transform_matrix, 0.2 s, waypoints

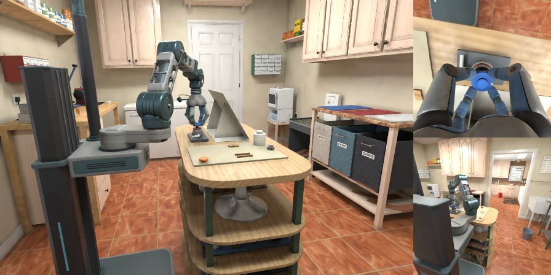R 445 321 97, 0 0 -100, 62 79 0, 43, tips 0 -30 157, 31 0 157, 0 32 157, -31 0 157. Base. Camera 216 -1033 356, 20 95 -25, 98 -21 -2
matrix: -0.787 0.617 0.002 0.445 0.617 0.787 -0.005 0.321 -0.005 -0.002 -1.000 0.097; gripper: 0.043; thumb: 0.000 -0.030 0.157; index: 0.031 0.000 0.157; middle: 0.000 0.032 0.157; ring: -0.031 0.000 0.157
base: 0.000 0.000 0.000

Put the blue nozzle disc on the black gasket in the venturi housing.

matrix: -0.786 0.618 0.003 0.444 0.618 0.786 -0.004 0.321 -0.005 -0.001 -1.000 0.092; gripper: 0.028; thumb: 0.000 -0.024 0.154; index: 0.021 0.000 0.153; middle: 0.000 0.020 0.153; ring: -0.020 0.000 0.153
